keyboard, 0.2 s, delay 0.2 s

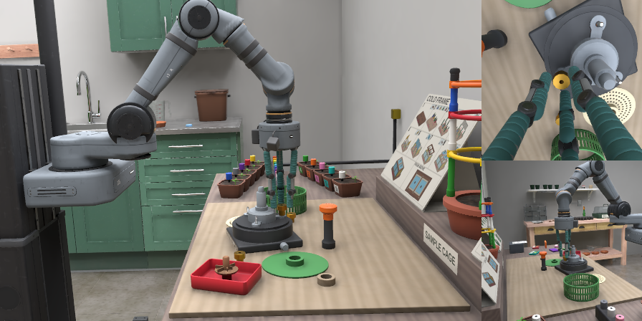R 89 329 1223, 0 100 0, -88 0 -48, 30. Base. Camera 439, -1 18 98, 100 4 0

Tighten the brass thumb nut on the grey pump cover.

> q13
